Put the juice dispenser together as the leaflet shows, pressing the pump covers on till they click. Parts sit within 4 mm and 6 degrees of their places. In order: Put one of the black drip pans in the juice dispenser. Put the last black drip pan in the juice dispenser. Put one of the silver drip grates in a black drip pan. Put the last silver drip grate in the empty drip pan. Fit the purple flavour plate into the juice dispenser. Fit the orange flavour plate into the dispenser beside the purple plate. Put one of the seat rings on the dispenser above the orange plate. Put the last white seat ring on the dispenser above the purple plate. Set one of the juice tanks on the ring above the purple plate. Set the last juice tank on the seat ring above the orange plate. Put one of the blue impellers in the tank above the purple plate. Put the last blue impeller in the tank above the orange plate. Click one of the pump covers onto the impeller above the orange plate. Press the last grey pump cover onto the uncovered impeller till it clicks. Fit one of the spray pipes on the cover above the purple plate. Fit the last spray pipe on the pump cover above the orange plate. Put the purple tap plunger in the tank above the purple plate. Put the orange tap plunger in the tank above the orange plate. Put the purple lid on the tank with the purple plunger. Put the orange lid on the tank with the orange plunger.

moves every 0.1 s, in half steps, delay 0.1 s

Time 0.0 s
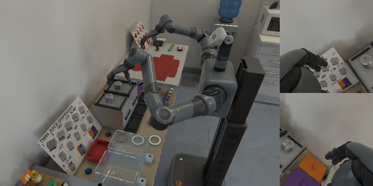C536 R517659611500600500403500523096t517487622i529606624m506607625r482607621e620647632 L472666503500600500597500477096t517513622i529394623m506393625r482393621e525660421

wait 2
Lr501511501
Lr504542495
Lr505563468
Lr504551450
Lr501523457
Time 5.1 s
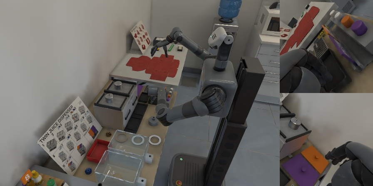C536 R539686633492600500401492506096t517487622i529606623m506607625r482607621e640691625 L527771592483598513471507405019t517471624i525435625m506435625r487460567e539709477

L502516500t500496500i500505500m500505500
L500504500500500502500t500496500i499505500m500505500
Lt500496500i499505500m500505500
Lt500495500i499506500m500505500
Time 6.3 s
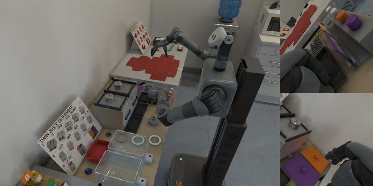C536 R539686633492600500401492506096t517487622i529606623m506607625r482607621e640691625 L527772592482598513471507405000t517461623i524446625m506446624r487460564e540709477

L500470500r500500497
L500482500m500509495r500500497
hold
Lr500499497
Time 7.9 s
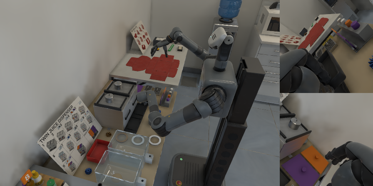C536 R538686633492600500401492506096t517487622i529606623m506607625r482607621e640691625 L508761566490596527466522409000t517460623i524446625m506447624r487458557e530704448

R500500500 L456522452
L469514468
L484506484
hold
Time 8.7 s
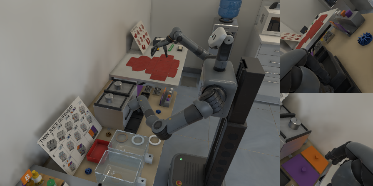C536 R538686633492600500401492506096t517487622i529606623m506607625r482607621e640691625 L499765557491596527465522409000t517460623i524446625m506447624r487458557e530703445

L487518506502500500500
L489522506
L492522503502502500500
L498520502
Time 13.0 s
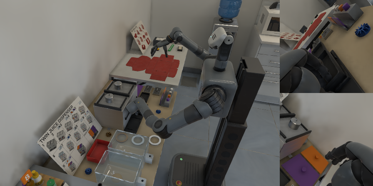C536 R539686633492600500401492506096t517487622i529606623m506607625r482605621e640691625 L497772558491596528465523409018t517471623i525436624m506437625r487460565e532706450

Rr505438458
Rr503459448
Rr500486461
Rr500499484
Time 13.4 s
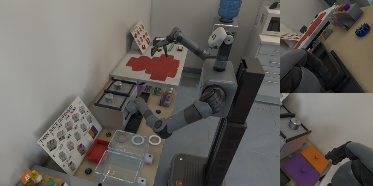C536 R538686633492600500401492506096t517487622i529606623m506607625r487541572e640691625 L497772558491596528465523409017t517470623i525436624m506437625r487460566e532706450

Rr500500495
R498502498t500503501i500498501m500497500 L500496500
R490518498t500508502i499492501m500492500 L500482500
R479536495t500512502i499489501m500488500 L500466500500498500500e490482485
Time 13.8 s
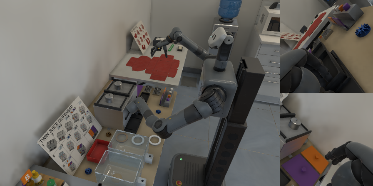C536 R537687633492600500401492506096t517490623i529602625m506604625r487541567e640691625 L497770558491596528465523409017t517470623i525436624m506437625r487460566e532705449

R471556492500502500500t500510501i499488500m500488500 L504448499500494500500
R466570491500504500500t500511500i499489500m500488500 L508434499498490500500
R466576489500504500500t500509500i499488500m500488500 L518420497498484498500
R468576487500504500500t500510500i499488500m500488500 L528410498498480498500
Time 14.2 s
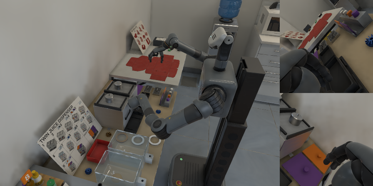C536 R530702631492600500401492508066t517504624i527587625m506588625r487541567e640693624 L499756558490596526472522407017t517470623i525436624m506437625r487460566e529700443

R471578484500506500500t500511500i499489500m500488500 L534402495498478498500
R473578482500508502500t500509500i499488500m500488500 L535400493497478496500
R477580479502508502500t500509500i500495500m500493500 L535398489497478496500
R478580477502506500500t500509500i499495500m500495500 L532398487497478496500
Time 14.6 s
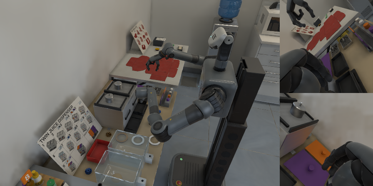C536 R525717628492600500401492513043t517515624i526574625m506574625r487541567e639696623 L505737556487597523486521403017t517470623i525436624m506437625r487460566e528697437

R482580474500506500500t500502499i500497499m500497499 L528396484497478496500
R484578472500506500500t501516496i499488498m500489497r500500498 L525398478497478496500
R485578470500506500500t500503500i500499500m500498500r500499500 L520398471497478496500
R487576466500506500500t501512498i500496499m500496499r500500499 L513400466497478496500
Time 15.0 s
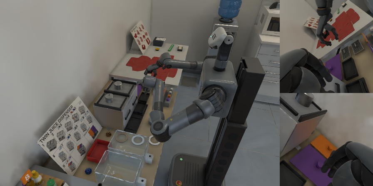C536 R521735622493600501402493517023t517526622i525566624m506566623r487541566e637703620 L511714552486597519503520402017t517470623i525436624m506437625r487460566e527692432

R491578465500506500500t499496502i500505501m500504502r500500501 L504402457497478496500
R493576467500506500500t499496501i500503501m500503501 L492408449497480496500
R495576464500508500500t499494501 L479416438499480496500
R495570464500510500500 L467428428499482496500
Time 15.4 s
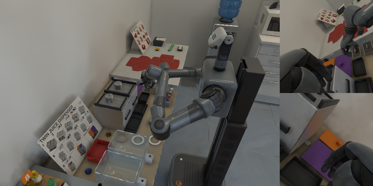C536 R519754613493600501403493523029t517524624i526570625m506570625r487540567e636713611 L510691539485598515522518404017t517470623i525436624m506437625r487460566e526682425

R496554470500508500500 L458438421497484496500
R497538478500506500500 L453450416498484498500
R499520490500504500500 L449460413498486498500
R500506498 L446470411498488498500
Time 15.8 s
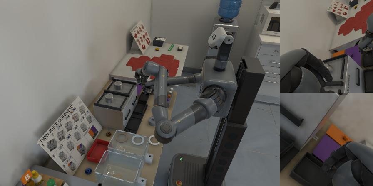C536 R518763608494600501404494527030t517524624i526570625m506570625r487540567e635718607 L501680523485598513533517407017t517470623i525436624m506437625r487460566e529676416

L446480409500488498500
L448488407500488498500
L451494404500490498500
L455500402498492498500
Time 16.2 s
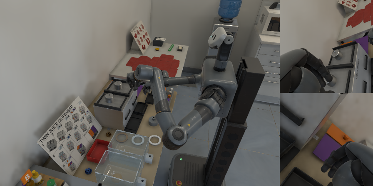C536 R518763609494600501404493528030t517524624i526570625m506570625r487540567e634719606 L489676503486598511541516410017t517470623i525436624m506437625r487460566e538672404

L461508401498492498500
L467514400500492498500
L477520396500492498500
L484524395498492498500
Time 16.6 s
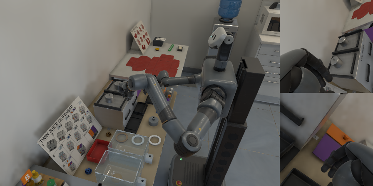C536 R518763609494600501404493528030t517524624i526570625m506570625r487540567e635719606 L481679477486599510547516413017t517470623i525436624m506437625r487460566e554671392

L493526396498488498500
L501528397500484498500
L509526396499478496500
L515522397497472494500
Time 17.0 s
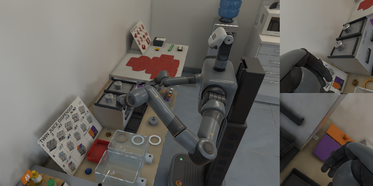C536 R518763609494600501404493528030t517524624i526570625m506570625r487540567e635719606 L481685454487599509558515420017t517470623i525436624m506437625r487460566e568676385

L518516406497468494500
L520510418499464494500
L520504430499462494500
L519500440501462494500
